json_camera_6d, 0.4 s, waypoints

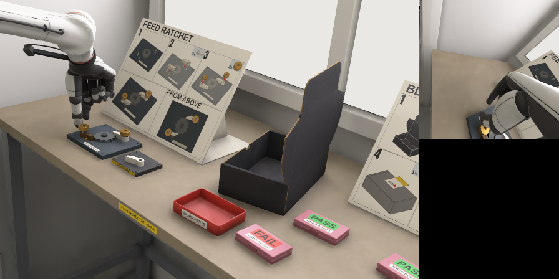R -332 -61 1488, -7 91 41, 5 -40 91, 14, tips 28 43 176, 21 94 178, 9 61 105, -14 57 93, -31 56 84. Camera 625, 7 -91 -41
{"arm": {"position": [-0.332, -0.061, 1.488], "rotation": [-0.996, -0.086, 0.015, 0.049, -0.403, 0.914], "gripper": 0.014, "thumb": [0.028, 0.043, 0.176], "index": [0.021, 0.094, 0.178], "middle": [0.009, 0.061, 0.105], "ring": [-0.014, 0.057, 0.093], "little": [-0.031, 0.056, 0.084]}}

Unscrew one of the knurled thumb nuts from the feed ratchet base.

{"arm": {"position": [-0.339, -0.054, 1.475], "rotation": [-0.996, -0.085, 0.015, 0.048, -0.401, 0.915], "gripper": 0.027, "thumb": [0.018, 0.029, 0.178], "index": [0.021, 0.094, 0.178], "middle": [0.009, 0.061, 0.106], "ring": [-0.014, 0.057, 0.093], "little": [-0.030, 0.056, 0.084]}}
